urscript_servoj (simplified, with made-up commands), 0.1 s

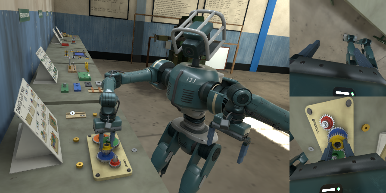R joints 86 11 -87 72 -95 91 -15, 522 -17 88, 0 0 -100, 97 -25 0, 33. L joints 148 95 -122 132 -75 112 -139, 273 373 208, -1 0 -100, 0 -100 0, 110. Torso joints 400. Base. Camera 908 662 607, -61 -72 -34, -78 61 10
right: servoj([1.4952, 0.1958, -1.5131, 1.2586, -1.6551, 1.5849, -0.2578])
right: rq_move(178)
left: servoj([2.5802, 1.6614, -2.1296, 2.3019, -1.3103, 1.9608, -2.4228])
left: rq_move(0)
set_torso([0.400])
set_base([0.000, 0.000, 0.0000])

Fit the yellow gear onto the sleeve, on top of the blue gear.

right: servoj([1.4908, 0.1942, -1.5206, 1.2619, -1.6650, 1.5785, -0.2614])
right: rq_move(205)
left: servoj([2.5804, 1.6625, -2.1292, 2.3026, -1.3104, 1.9614, -2.4229])
set_base([0.000, 0.000, 0.0001])
